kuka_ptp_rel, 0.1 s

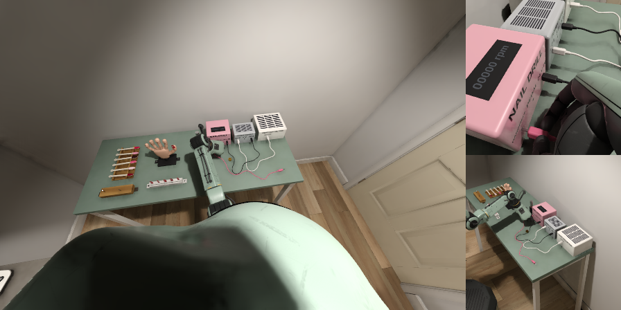R joints -46 21 83 -24 -84 115, 579 403 36, 25 52 -81, 53 -78 -34, 1, tips 24 41 129, 25 67 131, 8 55 75, -14 52 67. Torso joints 646. Base. Head 25 56. Camera 94 30 834, 51 24 -83, 43 -90 0

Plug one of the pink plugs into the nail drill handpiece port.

GRIP(0.0)
SET_thumb({thumb_x -0.1, thumb_y 2.5, thumb_z -1.0})
SET_index({index_x 0.5, index_y -2.0, index_z -1.0})
